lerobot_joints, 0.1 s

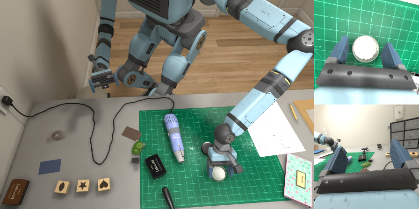R joints 21 1 -47 86 -30 20 -129, 556 152 182, 42 82 39, 89 -45 -1, 94. L joints 43 84 -78 93 -138 43 82, 489 727 40, 39 38 -84, 70 -72 0, 72. Torso joints 279. Camera 838 687 840, -44 -37 -82, -66 75 1
{"right_j1.pos": 20.7, "right_j2.pos": 1.2, "right_j3.pos": -46.9, "right_j4.pos": 86.4, "right_j5.pos": -30.2, "right_j6.pos": 20.0, "right_j7.pos": -129.0, "right_grip.pos": 100, "left_j1.pos": 42.8, "left_j2.pos": 84.4, "left_j3.pos": -77.7, "left_j4.pos": 93.1, "left_j5.pos": -137.9, "left_j6.pos": 42.9, "left_j7.pos": 82.2, "left_grip.pos": 76, "t1.pos": 278.8}

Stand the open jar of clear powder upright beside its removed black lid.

{"right_j1.pos": 20.7, "right_j2.pos": 1.3, "right_j3.pos": -46.9, "right_j4.pos": 86.4, "right_j5.pos": -30.2, "right_j6.pos": 20.0, "right_j7.pos": -129.0, "right_grip.pos": 100, "left_j1.pos": 43.3, "left_j2.pos": 87.2, "left_j3.pos": -76.8, "left_j4.pos": 97.5, "left_j5.pos": -137.1, "left_j6.pos": 44.9, "left_j7.pos": 82.3, "left_grip.pos": 76, "t1.pos": 278.9}
